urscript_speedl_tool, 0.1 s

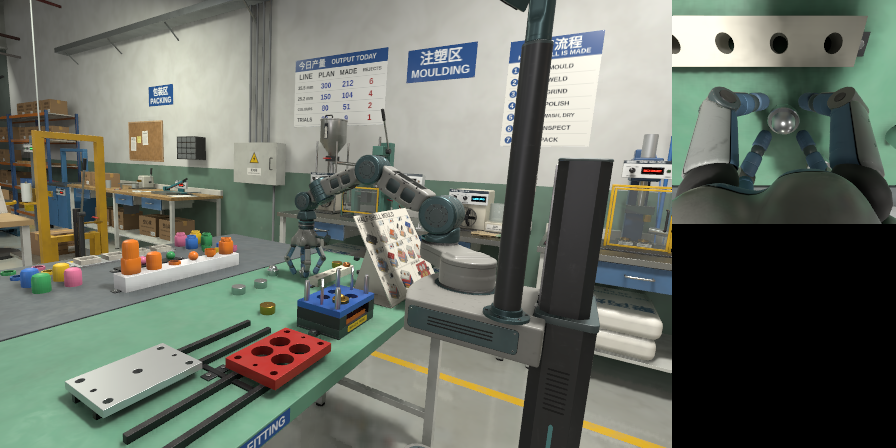R -100 381 1357, 0 100 0, -98 0 -21, 60, tips 0 -39 158, 39 0 158, 0 40 157, -40 0 157. Base. Camera 1207, 1 15 99, 100 -5 0

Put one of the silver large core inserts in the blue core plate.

speedl(in_tool([0.000, 0.000, 0.000, 0.00, 0.00, 0.00]), a=5)
rq_move(172)
set_thumb([0.000, 0.061, 0.000])
set_index([-0.071, 0.000, 0.001])
set_middle([0.000, -0.055, 0.001])
set_ring([0.061, 0.000, 0.001])
set_base([0.000, 0.000, 0.00])
